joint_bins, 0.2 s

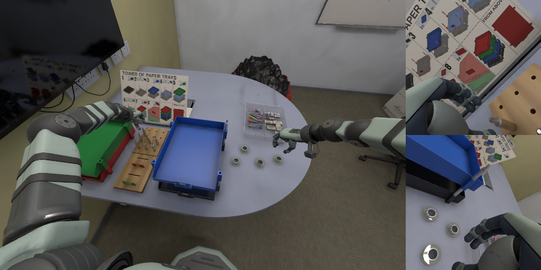R joints 133 29 10 94 -7 -22 -63, 563 -223 202, -1 0 -100, 67 74 -1, 29, tips 13 18 104, 20 60 106, 6 60 105, -9 34 55. L joints 105 40 27 54 13 -15 -45, 654 453 119, 2 0 -100, -99 -11 -2, 36, tips 13 -15 104, 20 -63 105, 5 -64 105, -9 -34 55. Torso joints 727. Base. Camera 133 15 708, 65 12 -75, 19 -98 0

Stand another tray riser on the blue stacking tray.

128 128 128 128 128 128 128 93 128 128 128 128 128 128 128 128 128 128 128 128 127 127 128 127 128 128 128 115 128 128 128 128 128 128 128 128 128 128 128 128 128 128 128 128
